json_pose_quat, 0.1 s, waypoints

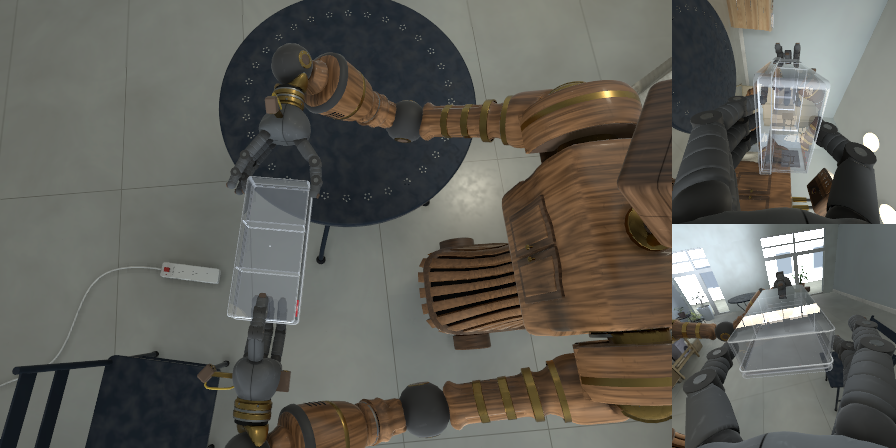R 636 -139 1202, 16 98 -8, 98 -17 -7, 104, tips 0 -64 145, 23 78 145, 0 58 147, -23 78 145. L 669 66 1194, -17 -99 0, 0 0 100, 50, tips 0 37 145, 23 -30 147, 0 -30 146, -23 -30 146. Camera 553 119 1919, -2 -24 -97, -100 8 0
{"right": {"position": [0.636, -0.139, 1.202], "rotation": [0.456, -0.578, -0.455, -0.501], "gripper": 0.104, "thumb": [0.000, -0.064, 0.145], "index": [0.023, 0.078, 0.145], "middle": [0.000, 0.058, 0.147], "ring": [-0.023, 0.078, 0.145]}, "left": {"position": [0.669, 0.066, 1.194], "rotation": [0.704, 0.705, -0.060, -0.060], "gripper": 0.050, "thumb": [0.000, 0.037, 0.145], "index": [0.023, -0.030, 0.147], "middle": [0.000, -0.030, 0.146], "ring": [-0.023, -0.030, 0.146]}}

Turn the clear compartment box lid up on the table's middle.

{"right": {"position": [0.643, -0.116, 1.231], "rotation": [0.471, -0.564, -0.439, -0.517], "gripper": 0.089, "thumb": [0.000, -0.055, 0.147], "index": [0.023, 0.079, 0.145], "middle": [0.000, 0.044, 0.148], "ring": [-0.023, 0.079, 0.145]}, "left": {"position": [0.677, 0.088, 1.224], "rotation": [0.706, 0.706, -0.038, -0.037], "gripper": 0.035, "thumb": [0.000, 0.015, 0.139], "index": [0.023, -0.018, 0.143], "middle": [0.000, -0.018, 0.144], "ring": [-0.023, -0.018, 0.143]}}
